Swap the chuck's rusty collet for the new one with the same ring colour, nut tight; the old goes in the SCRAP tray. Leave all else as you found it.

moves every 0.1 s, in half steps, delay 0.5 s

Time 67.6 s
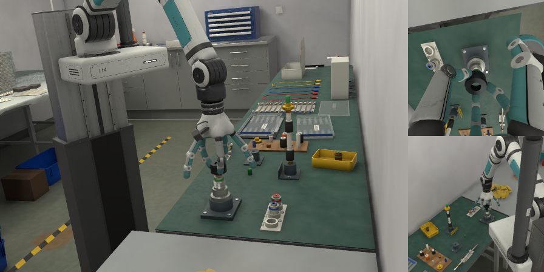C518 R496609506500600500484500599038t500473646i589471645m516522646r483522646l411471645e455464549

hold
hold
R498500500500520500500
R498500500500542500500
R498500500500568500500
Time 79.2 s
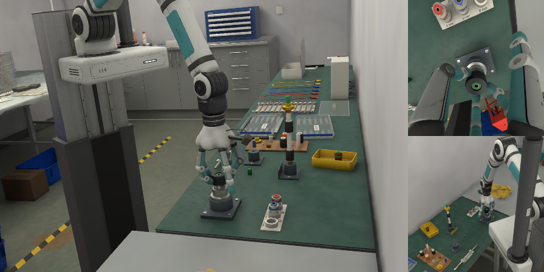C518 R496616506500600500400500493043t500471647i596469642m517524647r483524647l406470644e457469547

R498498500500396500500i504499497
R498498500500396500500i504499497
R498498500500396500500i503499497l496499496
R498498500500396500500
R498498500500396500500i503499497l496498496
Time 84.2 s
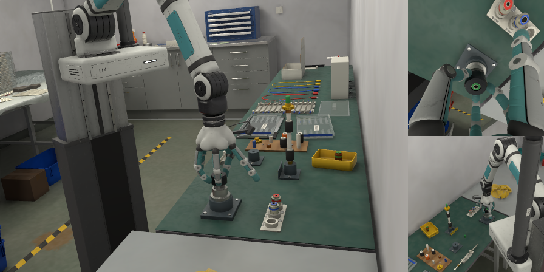C518 R496617506500600500430500429038t500473646i600468640m515522646r484522647l411471645e457469547

R498498500500584500500
R498496500500542500500
hold
Rr506486493
R498498500500500498500
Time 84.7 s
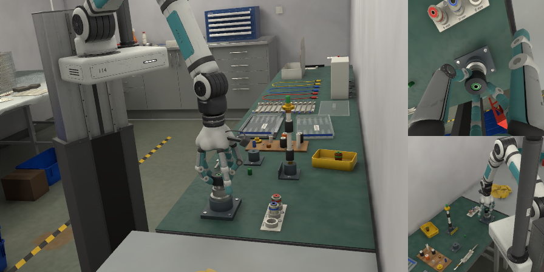C518 R496617506500600500402500520038t500473646i600468640m516522646r484522647l411471645e457469547

hold
hold
R498498500500494500500t500509496m496493496r504492496
R498496500500486500500t500501500m500499500r500499500
R498496502500476500500t500499500m501500500r500501500
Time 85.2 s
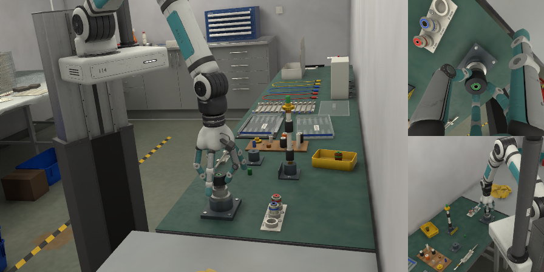C518 R496617506500600500417499555038t500473646i600468640m516522646r484522647l411471645e457469547

R498498502500468500500m501500500
R498498500500466500500t500500499r500501499
R498498500500464500500t500499500m501500500
R498498500500440500500t500495500m503503500r497504500
R498498500500414500500i506498495m503503499l488496494
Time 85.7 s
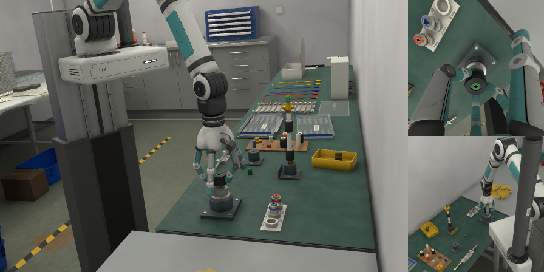C518 R496617506500600500414500551040t500472647i600468640m516523647r483522647l411471645e457469547

R496498501500402500500t500497500i510497492l487496492
R496498501500400500500i510497492m501501500l487496492
R496498501500400498500i508498493l494498495
R498498500500400500500i505498496l488496490
R498498498500398500500
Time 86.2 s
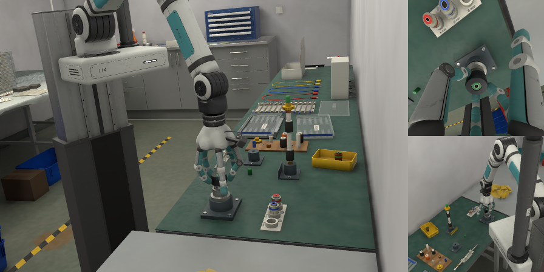C518 R497617506500600500401500514045t500470647i600468640m518525647r482524646l411471645e457469547

R498498498500398500500l491497492
R496498501500400500500l496499496
R498498500500400500500i502500498
R498498500500400500500l498499498
R498498500500398500500l496499496
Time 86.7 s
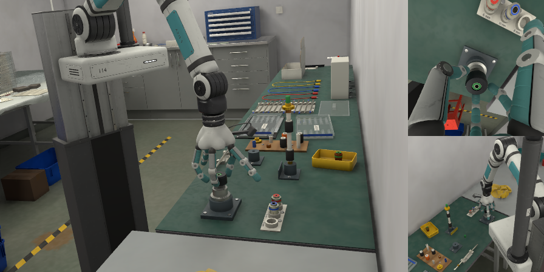C518 R496617506500600500430500428051t500467647i611464631m520527647r480527647l396466637e457469547

R498498500500398500500i503499497l496499496
R498498500500400500500t500502500i502499498m499498500r501499500l498499498
R496498501500400500500t500506500m497495500r503496500
R496498501500408500500r505493500
R498498500500448500500t500505500m497496500r503496500
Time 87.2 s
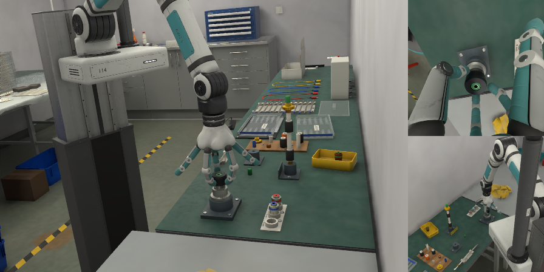C518 R496617506500600500519500402051t500467647i611464631m520527647r480527647l390464632e457469547

R498498500500492500500t500501500m497496500
R498500500500524500500t500502499m499499499r502498499
R498500500500546500500t500511495i499500500m494493496r507491496l502501502
R498498500500572500500t500520490i497501503m490487492r511485492l505502504
R496498501500590500500i494502505r509485492l507502506
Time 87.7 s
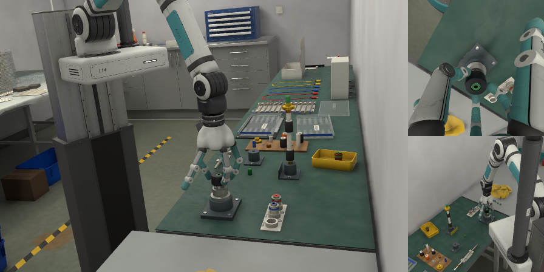C518 R496617506500600500590500457043t500471647i612464630m518524647r482524647l387463629e457469547

R496498501500598500500t500521489i494502505m489486491r510483490l506502505
R498496500500600500500t500522488i494502505m488485490r511481489l506502505
R498496500500600498500t500525486i494502504m487483489r512479488l506502505
R496496501500598498500i496501503l506502504
R496496501500598500500l505502504
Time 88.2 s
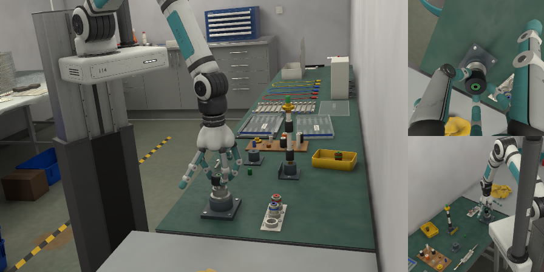C518 R496617506500600500575500434038t500473646i609465633m516521646r485523647l389464631e457469547

R496496501500600500500t500524486
R496496501500600500500r511479487l503501502
R496496503500600498500l500500499
R498496502500600498500
R498496502500596500500m486483489r510478488l501500501
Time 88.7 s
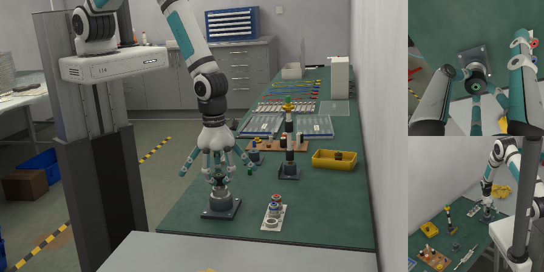C518 R496617506500600500492500400037t500474646i599468641m516521646r485522647l399467639e457469547

R498496500500582500500m485484489l506502503
R498496500500566500500r508477488l505502503
R498496500500560500500l501500501
R498496500500560500500m482486489r506476488l502501501
R498496502500560498500r505475487l501500500
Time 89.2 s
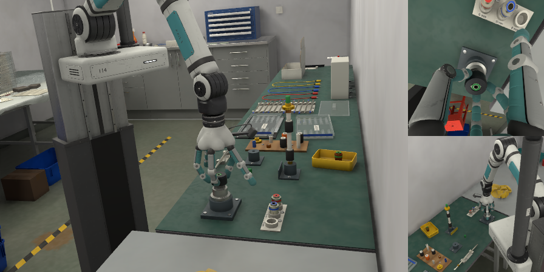C518 R496617506500600500414500448037t500474646i600467640m517521646r486523646l402468641e457469547

R496496503500560500500m480489489r502472487l499499499
R497496507500560500500t501523487m480492491r501470487l501500500
R499496508500556500500t501524487m480495492r501469486
R499496506500536500500t501523487m478496492r501469486
R501498508t501524487m481495492r500468486l502501501
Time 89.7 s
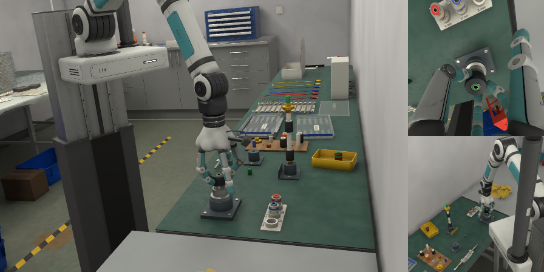C518 R496617506500600500401500510038t500474646i600467640m520518646r490525646l405469643e457469547

Rt501524486m481496492r500468485l503501501
Rt501524487m481497493r499467485
R498498502500500500500t502524487
Rt502524486m481498493r498466484
Rt502524486
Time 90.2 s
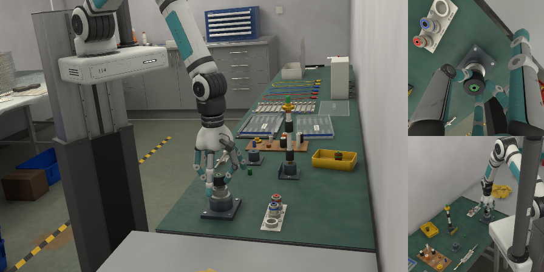C518 R496617505500600500416500554035t500474646i600467640m518515645r490526646l408470644e457469547

Rt502524486r499466484
R503498506t502521489m487497495r503471486
Rt501509496m495499498r502487496
Rt500499500m501500500r500500501
Rr499500500
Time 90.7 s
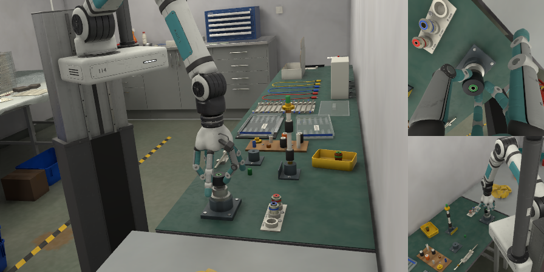C518 R495617505500600499416500554035t500474646i600467640m515517645r488525646l411471645e457469547

Rt500499500m499501500r498500500
hold
Rt500498499m499502499r497500499
Rt500497499m499503499r497501499
Rt500497500m499503499r497502499
Rt500499501r498501500
Rt500499501i501500499m500503500r499501501l498499499
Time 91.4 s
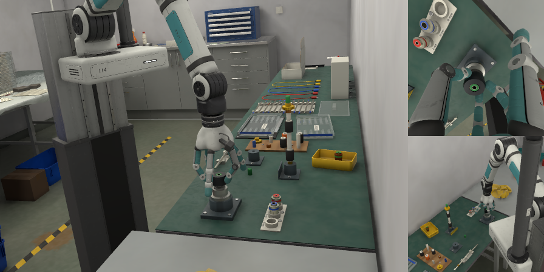C518 R496617505500600500416500555040t500472646i600467640m518518645r488528647l411471645e457469547

R498480502t500495501i506498495m503509501r495502501l488496494
R499456506t500491500i505498496m506510501r493504500l484495491
R497432509495492495500t500489500i512496490m507511501r491506500l485495490
R491418509490482489500t500488500m507510501r491508500l489497492
R485418510486476488500t500489500i508498493m507509501r492508500l491497493
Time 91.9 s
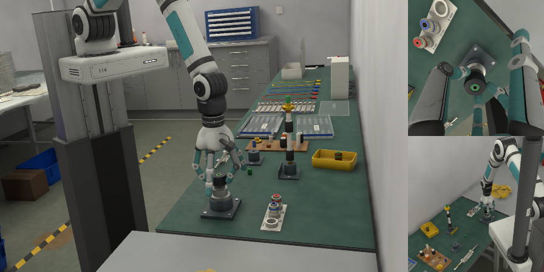C518 R496617505500600500416500555046t500469646i600467640m518522645r485530646l411471645e457469547

R482428513482474487500i504499497l494498495
R482436515480472487500i504499497m503504500l497499497
R480438515480472489500m501502500
R480438517482474491500i504499496
R479436520482476491500i504499496l497499497
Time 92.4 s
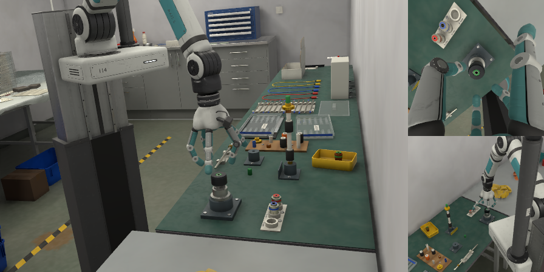C518 R496602507505600494412507547074t500455647i606465635m526536646r474537647l392465634e452458552

R483446519485482494500i503499497
R486462514491488497500
R493480507
R496492501
R498498500500500500500
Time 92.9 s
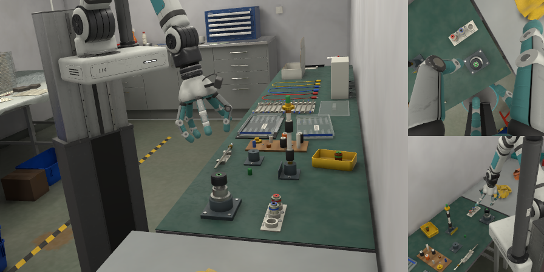C518 R491584511520596480405524520085t500450646i610464632m530540647r471541647l390464632e441441564

R498498500
hold
hold
hold
hold
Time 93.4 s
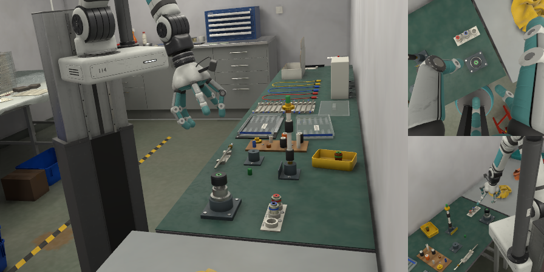C518 R490577513523594476404527512085t500450646i613464629m530540647r471541647l388464630e434434571

hold
hold
hold
hold
hold
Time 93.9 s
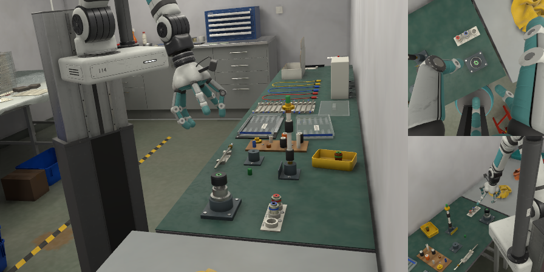C518 R490577513523594476404527511085t500450646i613464629m530540647r471541647l388464630e434434571

hold
hold
hold
hold
hold
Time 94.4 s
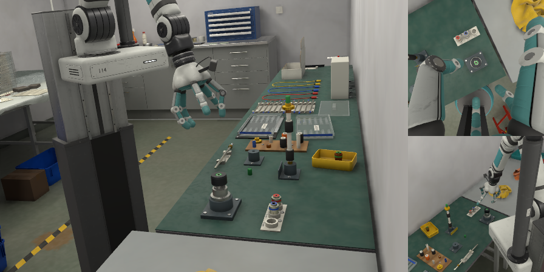C518 R490577513523594476404527512085t500450646i613464629m530540647r471541647l388464630e434434571

done
